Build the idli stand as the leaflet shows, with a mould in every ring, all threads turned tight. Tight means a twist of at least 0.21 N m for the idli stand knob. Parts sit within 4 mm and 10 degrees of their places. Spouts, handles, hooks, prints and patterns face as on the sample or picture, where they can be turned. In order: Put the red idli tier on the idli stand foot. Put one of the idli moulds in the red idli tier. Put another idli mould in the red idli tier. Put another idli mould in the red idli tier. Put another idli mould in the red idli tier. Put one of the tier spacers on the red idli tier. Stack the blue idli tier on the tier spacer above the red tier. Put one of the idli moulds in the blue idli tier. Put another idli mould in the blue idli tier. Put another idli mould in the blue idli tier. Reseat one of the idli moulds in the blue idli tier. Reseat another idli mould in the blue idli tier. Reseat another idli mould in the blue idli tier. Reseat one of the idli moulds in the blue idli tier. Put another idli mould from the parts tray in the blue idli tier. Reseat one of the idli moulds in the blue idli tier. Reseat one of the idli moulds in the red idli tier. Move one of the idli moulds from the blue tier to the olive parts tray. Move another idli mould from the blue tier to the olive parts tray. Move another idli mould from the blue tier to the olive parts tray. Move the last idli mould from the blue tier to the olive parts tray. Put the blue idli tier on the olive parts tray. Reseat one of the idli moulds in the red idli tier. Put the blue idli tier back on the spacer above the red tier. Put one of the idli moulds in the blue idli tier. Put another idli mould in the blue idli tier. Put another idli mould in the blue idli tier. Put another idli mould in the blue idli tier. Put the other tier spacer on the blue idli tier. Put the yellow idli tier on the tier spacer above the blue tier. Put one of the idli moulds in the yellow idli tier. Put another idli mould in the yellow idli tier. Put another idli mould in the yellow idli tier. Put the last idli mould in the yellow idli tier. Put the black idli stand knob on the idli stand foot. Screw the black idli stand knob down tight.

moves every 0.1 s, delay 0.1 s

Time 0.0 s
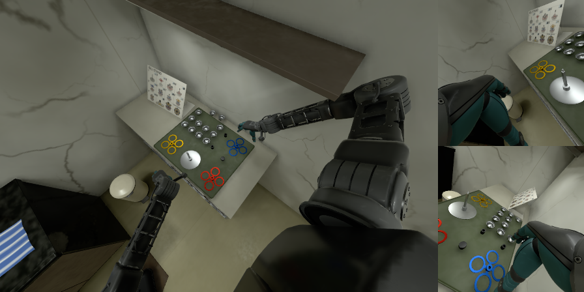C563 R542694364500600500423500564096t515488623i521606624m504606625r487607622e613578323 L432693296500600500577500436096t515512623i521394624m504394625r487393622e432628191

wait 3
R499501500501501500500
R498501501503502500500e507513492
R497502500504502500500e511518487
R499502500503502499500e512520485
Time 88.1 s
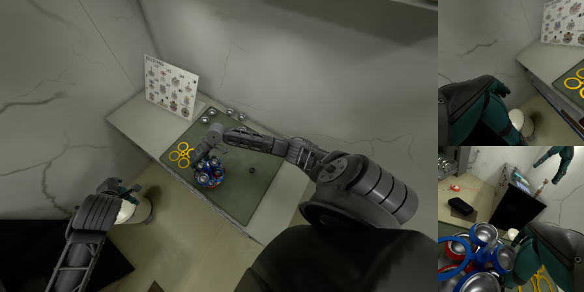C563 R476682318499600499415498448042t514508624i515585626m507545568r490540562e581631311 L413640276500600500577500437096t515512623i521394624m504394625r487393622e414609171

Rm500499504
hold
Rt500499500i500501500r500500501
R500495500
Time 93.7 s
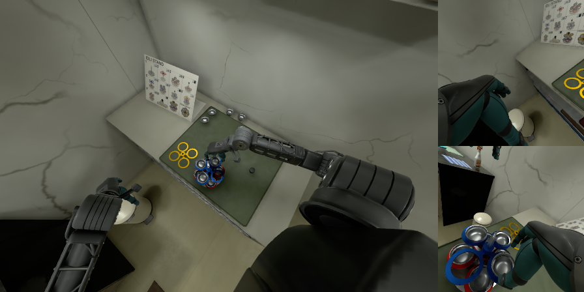C563 R495675322494599489403496523042t515508624i515586626m507544574r490540566e607629295 L413640276500600500577500437096t515512623i521394624m504394625r487393622e414609171

R500516500
R501512501t500505500i500496500
R500508501
R500504500i500496500
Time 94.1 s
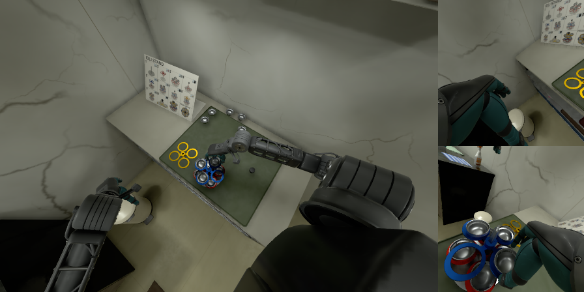C563 R495681323494599489403496523039t515510624i515584626m507544574r490540566e606630293 L413640276500600500577500437096t515512623i521394624m504394625r487393622e414609171

Rt500504500i500495500
Ri500495500
Rt500503500i500495500
R500498500499500500500
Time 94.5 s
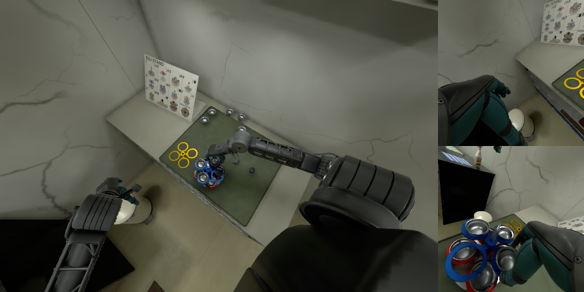C563 R495681322493599489403496523034t515513624i515580626m507544574r490540566e606630293 L413640276500600500577500437096t515512623i521394624m504394625r487393622e414609171

R500495500498500500500t500509499i501491499m500500498r500501498
R500491501494500500500t501516498i502485498m500500497r500500497
R500489502490500501500m500500497r500500497
R500488503487500501500t501517497i502483497m500500497r500500497
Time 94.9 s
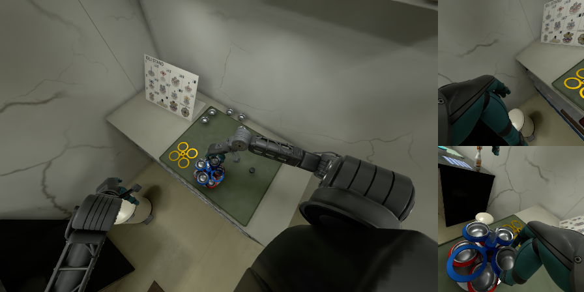C563 R495679322494598483403498523032t515514624i515579625m507544571r490540564e606630294 L413640276500600500577500437096t515512623i521394624m504394625r487393622e414609171

R500488502486500501500t501517498m500500497r500500497
R500490501488500501500m500500497r500500497
Rm500500497r500500497
hold
